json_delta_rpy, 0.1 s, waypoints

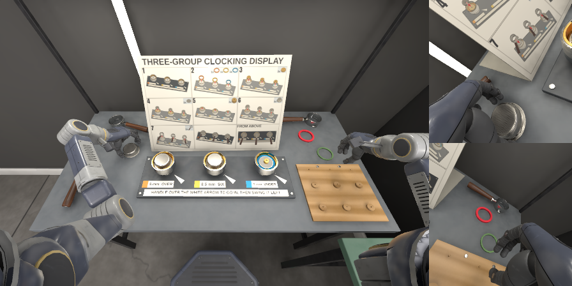R 454 -460 121, -1 0 -100, 98 -17 -1, 26, tips 15 26 125, 24 68 126, 6 67 126, -10 40 66, -21 39 60. L 563 368 17, 0 0 -100, -87 50 0, 74, tips 15 -2 125, 24 -91 126, 6 -91 126, -10 -40 66, -21 -39 59. Base. Head 0 53. Camera 107 -1 658, 60 0 -80, 0 -100 0

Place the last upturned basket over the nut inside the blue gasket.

{"right": {"position": {"x": -0.2, "y": -0.3, "z": 0.5}, "rotation": {"roll": 0.3, "pitch": -0.1, "yaw": 0.6}, "thumb": {"thumb_x": 0.7, "thumb_y": 0.2, "thumb_z": 0.2}, "index": {"index_x": 0.0, "index_y": 0.1, "index_z": 0.0}, "middle": {"middle_x": 0.1, "middle_y": 0.3, "middle_z": 0.1}, "ring": {"ring_x": -0.1, "ring_y": 0.5, "ring_z": -0.8}, "little": {"little_x": 0.1, "little_y": 0.1, "little_z": -0.4}}, "left": {"position": {"x": 0.0, "y": 0.1, "z": 0.2}, "rotation": {"roll": 0.3, "pitch": 0.2, "yaw": 0.5}, "grip": 0.70, "thumb": {"thumb_x": 0.0, "thumb_y": -2.6, "thumb_z": 0.0}, "index": {"index_x": 0.0, "index_y": 2.6, "index_z": 0.0}, "middle": {"middle_x": 0.0, "middle_y": 4.4, "middle_z": 0.0}, "ring": {"ring_x": 0.0, "ring_y": 0.9, "ring_z": -0.6}, "little": {"little_x": 0.2, "little_y": 0.1, "little_z": 0.0}}, "base": {"forward": -0.3, "left": 0.6, "turn_left": 0.0}, "head": {"pan": -0.2, "tilt": 0.0}}
